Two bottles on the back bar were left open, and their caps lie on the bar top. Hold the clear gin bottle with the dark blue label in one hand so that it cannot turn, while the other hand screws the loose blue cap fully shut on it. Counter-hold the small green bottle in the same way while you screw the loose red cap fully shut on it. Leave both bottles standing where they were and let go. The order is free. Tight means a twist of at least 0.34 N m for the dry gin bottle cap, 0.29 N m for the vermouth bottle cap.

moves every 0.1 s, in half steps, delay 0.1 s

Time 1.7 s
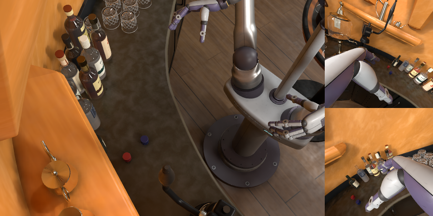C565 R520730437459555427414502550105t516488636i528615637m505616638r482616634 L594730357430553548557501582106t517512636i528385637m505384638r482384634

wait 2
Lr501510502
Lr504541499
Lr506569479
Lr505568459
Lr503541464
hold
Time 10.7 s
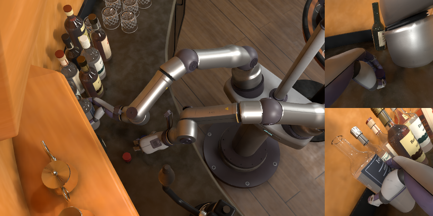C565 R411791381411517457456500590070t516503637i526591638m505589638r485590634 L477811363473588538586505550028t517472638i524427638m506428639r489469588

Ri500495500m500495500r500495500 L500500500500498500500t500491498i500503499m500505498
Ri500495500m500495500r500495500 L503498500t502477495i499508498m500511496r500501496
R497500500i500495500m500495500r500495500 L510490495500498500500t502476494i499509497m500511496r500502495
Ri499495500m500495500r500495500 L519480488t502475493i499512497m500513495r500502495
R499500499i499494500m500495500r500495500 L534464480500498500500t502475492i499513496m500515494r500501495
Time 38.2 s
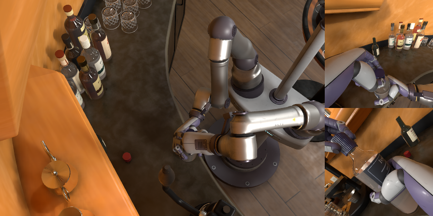C565 R522791338519518403402500480040t516513636i524572637m505567637r486576633 L522757348495587549600501509024t517470636i524430637m505429637r489472571

Ri500485496r499495499 L500500500t501472490i499514495m500514494
Ri500485496r499495499 Lt500479494i499510497m500510496
Ri500485496r499495499 Lt500490498i500505499m500505499
Ri500486496r499495499 L500500500500498500500t500499500i500501500m500500499
Ri500486496r499495499 Lt500500499i500499500m500499500
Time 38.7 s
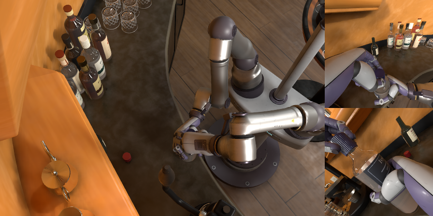C565 R522791339519518403402500480040t516513636i524572637m505567637r486576633 L522757348495587550600500509026t517471637i524429638m505428638r489472571

Ri500486497r499495499 L500500500500496500500t500501500i500498500m500498500
Ri500487497r499495499 L501500499500484500500t500501500i500498500m500498500
Ri500486497r499495499 L504500501500468500500t500502500i500497500m500497500
Ri500485496r499495499 L504502501499450499500t500505500i501494500m500494500r500500507
Ri500485496r499495499 L506502503499436499500t500504500i501494500r500499512
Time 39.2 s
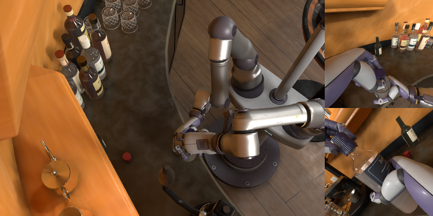C565 R522791339519517403402500480040t516513636i524572637m506567637r486576633 L522757348484587547595499533035t517475637i525425638m506423638r489472572

Ri500486496r499495499 L506500503500432500500r500499512
Ri500486496r499495499 L506498505499432501500i500498500r500498510
Ri500486497r499495499 L503498505497434500500i500499500r500498506
Ri500487497r499495499 L502498507497434500500
Ri500487497r499494499 L502500507499432501500r500499502
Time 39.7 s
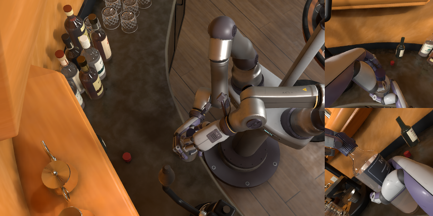C565 R522791339519517403402500480040t516513636i524572637m505567637r486576633 L522757348462587532563499578041t517478637i525420638m506420638r489470587

Ri500486496r499495499 L502498507499436501500
Ri500486496r499494499 L500498503497446500500
Ri500486496r499494499 L500500503497464500500
Ri500487497r499494498
Ri500487497r499494498
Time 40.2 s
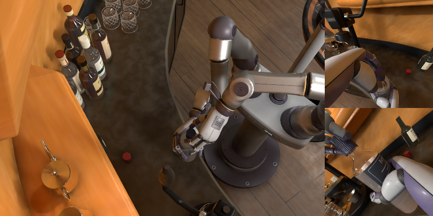C565 R522791339519517403402500480039t516513636i524572637m505567637r486576633 L522757348451587510521500598041t517478637i525420638m506420638r489469588

Ri500487497r499494498
Ri500486497r499495499 Lt500499500m500501500
Ri500486496r498495499 Lt500495500i500504500m500505500
Ri500486496r498495499 L499500499
Ri500486496r498495499 L499500499500502500500t500496500i500504500m500505500
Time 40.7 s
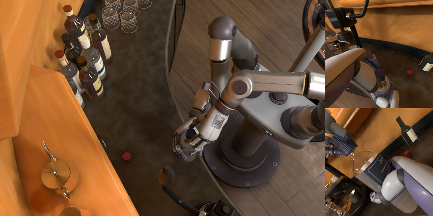C565 R522791339519517403402500480039t516513636i524572637m505567637r486576633 L522757348451587510521500598036t517475637i525422638m505423638r489469588

Ri500487497r498495499 Lt500497500i500504500m500505500
Ri500487497r498495499 L500500500500502500500t500497500i500504500m500505500
Ri500487497r498495499 L500502500500502500500t500501500i500504500m500502500
Ri500486497r498495499 L500502500500504500500i500504500m500499500
Ri500486496r498495499 L500500500500504500500i500504500
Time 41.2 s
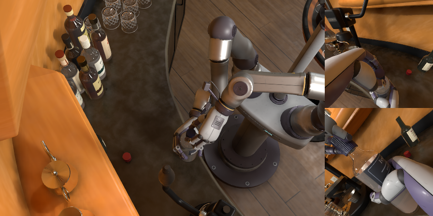C565 R522791339519517403402499480040t516513636i524572637m505567637r486576633 L522757348451587511524501597029t517474637i524428638m506427638r489469588

Ri500486496r498495499 L500500500500512500500t500498500i500501500m500502499
Ri500486496r498495499 L499500499500522500500t501485497i500506498m500509497r500501497
Ri500487497r498495499 L498500496501532499500t501480495i499509497m500511496r500502495
Ri500487497r498495499 L498500496503542500500
Ri500487497r498495499 L500500497501546501500t500479494i499509497m500511496r500501495
